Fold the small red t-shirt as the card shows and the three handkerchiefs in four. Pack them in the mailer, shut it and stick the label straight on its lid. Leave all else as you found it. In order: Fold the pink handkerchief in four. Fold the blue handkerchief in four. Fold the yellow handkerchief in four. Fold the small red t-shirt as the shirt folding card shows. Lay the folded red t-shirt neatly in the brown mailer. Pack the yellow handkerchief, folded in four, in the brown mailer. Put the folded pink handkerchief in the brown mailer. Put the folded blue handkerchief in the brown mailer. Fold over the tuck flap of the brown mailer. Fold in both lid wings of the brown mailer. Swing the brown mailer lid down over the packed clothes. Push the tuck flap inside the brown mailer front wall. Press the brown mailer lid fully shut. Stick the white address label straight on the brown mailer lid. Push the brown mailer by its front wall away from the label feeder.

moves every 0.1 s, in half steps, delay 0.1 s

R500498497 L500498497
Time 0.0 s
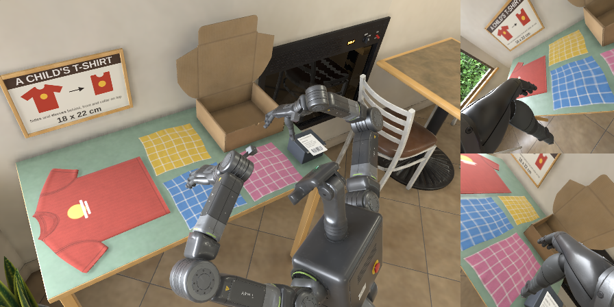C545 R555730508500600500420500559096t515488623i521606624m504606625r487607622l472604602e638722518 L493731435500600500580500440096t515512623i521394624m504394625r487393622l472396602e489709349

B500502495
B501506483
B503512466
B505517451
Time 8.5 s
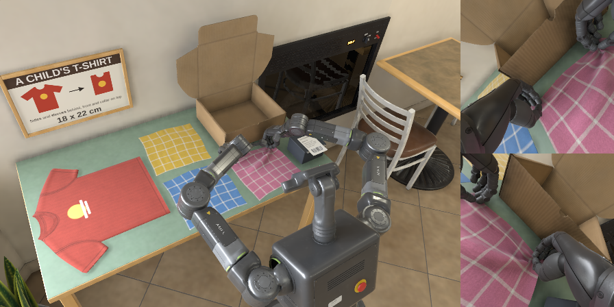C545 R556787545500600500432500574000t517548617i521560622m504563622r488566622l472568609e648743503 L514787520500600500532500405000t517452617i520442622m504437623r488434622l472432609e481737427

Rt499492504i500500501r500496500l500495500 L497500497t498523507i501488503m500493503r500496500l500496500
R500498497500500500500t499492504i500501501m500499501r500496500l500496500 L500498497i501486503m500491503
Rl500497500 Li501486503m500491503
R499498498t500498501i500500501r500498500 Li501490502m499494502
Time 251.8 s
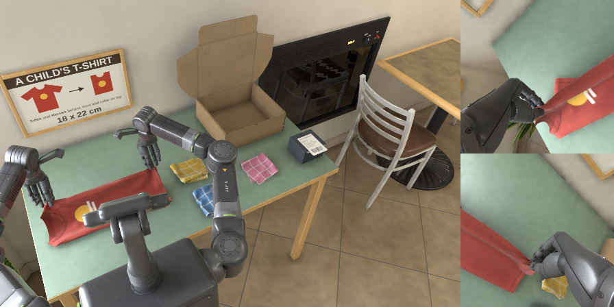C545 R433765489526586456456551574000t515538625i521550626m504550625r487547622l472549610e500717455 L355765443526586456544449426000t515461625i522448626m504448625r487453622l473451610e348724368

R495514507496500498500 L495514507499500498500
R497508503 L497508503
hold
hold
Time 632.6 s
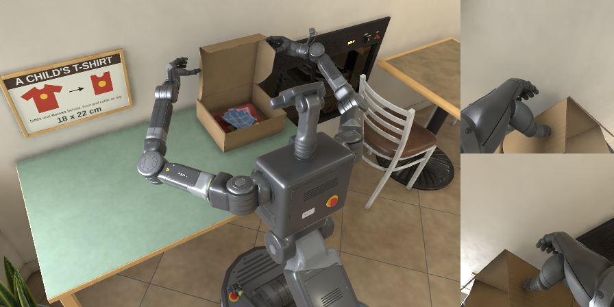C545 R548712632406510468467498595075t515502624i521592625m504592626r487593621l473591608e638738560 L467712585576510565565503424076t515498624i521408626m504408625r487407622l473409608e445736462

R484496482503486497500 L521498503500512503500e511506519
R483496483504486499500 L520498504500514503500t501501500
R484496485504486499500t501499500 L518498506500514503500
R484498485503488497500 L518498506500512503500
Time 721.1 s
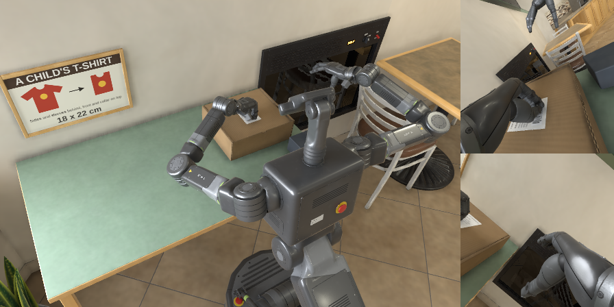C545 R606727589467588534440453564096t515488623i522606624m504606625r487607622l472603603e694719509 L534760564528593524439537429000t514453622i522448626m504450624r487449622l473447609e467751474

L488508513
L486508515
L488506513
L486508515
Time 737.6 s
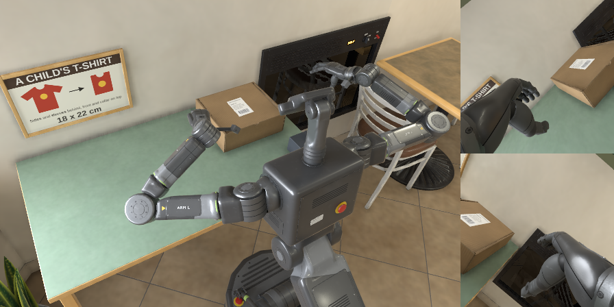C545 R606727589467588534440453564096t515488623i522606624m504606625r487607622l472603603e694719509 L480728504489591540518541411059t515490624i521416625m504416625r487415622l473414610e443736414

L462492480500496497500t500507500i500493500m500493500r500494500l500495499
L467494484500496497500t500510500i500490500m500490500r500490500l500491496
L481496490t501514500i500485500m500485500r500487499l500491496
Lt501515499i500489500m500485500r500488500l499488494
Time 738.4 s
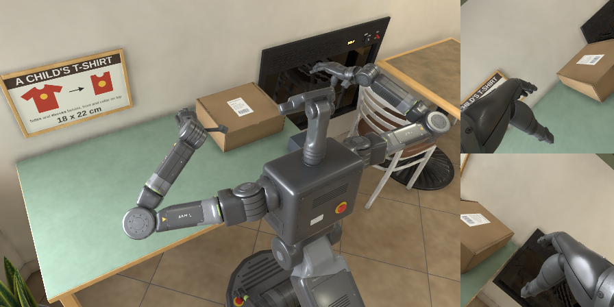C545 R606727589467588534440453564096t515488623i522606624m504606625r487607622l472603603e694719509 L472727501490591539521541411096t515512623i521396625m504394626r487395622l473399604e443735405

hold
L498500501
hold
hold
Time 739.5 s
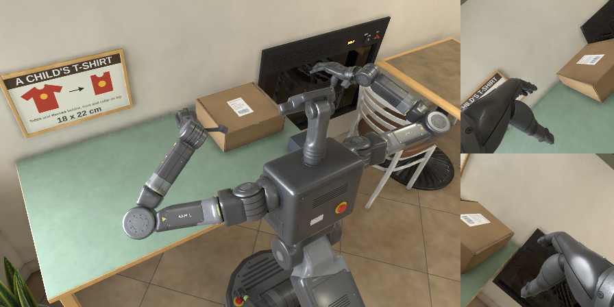C545 R606727589467588534440453564096t515488623i522606624m504606625r487607622l472603603e694719509 L472727501490591539521541411096t516512623i521396625m504394626r487394622l472395602e443735405

hold
hold
hold
hold
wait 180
done
